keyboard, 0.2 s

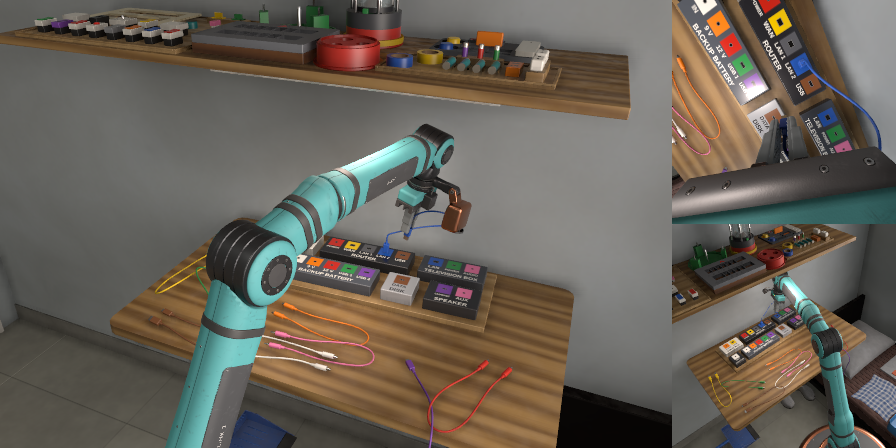R 182 682 1241, -16 98 12, 60 0 80, 11. Base. Camera 864, 0 48 88, 100 -1 0

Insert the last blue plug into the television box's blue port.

> d34 f15 w15 k1 q8 l2 x9
